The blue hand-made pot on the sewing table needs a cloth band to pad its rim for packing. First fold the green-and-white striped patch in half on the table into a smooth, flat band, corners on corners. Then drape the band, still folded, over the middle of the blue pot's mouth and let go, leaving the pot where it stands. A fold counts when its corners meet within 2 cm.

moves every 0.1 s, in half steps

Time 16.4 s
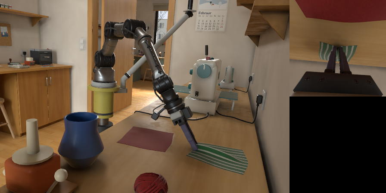C512 R551582426551584480536501593003e489481485

R497514505502500502495
hold
hold
hold
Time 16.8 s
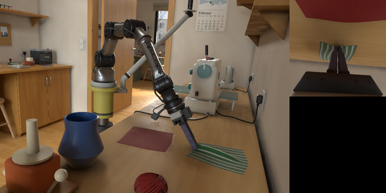C512 R551582426551584480536500593003e489481485

hold
hold
hold
hold
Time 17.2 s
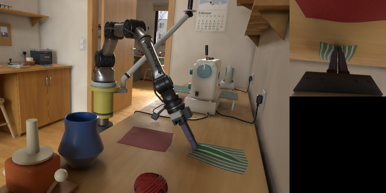C512 R551582426551584480536500593003e489481485

hold
hold
hold
hold
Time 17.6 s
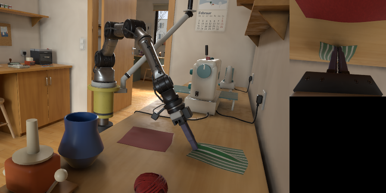C512 R551582426551584480536500593003e489481485

hold
hold
hold
R497516505
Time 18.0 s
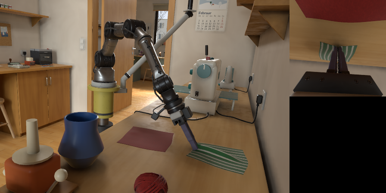C512 R551582426551584480536500593003e489481485

hold
hold
R499514504
hold
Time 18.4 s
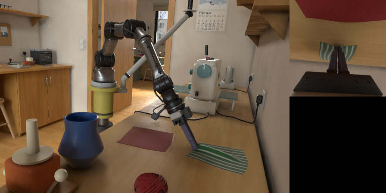C512 R551582426551584480536500593003e489481485

hold
hold
hold
hold
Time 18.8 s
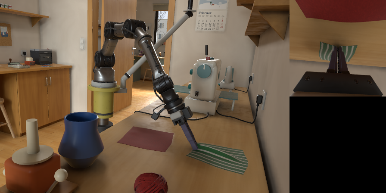C512 R551582426551584480536500593003e489481485

hold
hold
hold
hold
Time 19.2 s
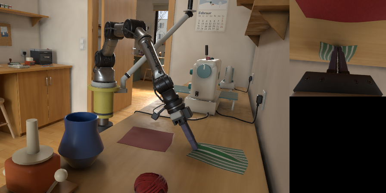C512 R551582426551584480536500593003e489481485

hold
hold
hold
hold
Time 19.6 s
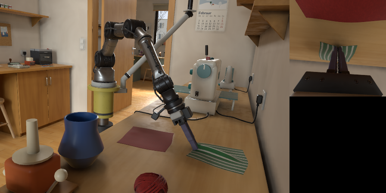C512 R551582426551584480536500593003e489481485

hold
hold
hold
hold
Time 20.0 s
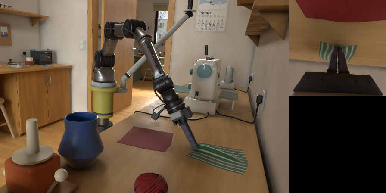C512 R551582426551584480536500593003e489481485

hold
hold
hold
hold
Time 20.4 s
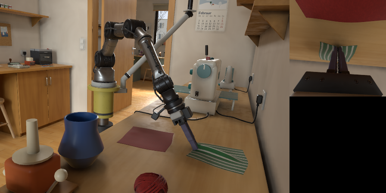C512 R551582426551584480536500593003e489481485

hold
hold
hold
hold
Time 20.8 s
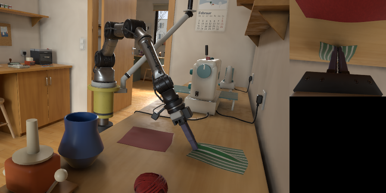C512 R551582426551584480536500593003e489481485

hold
hold
hold
hold
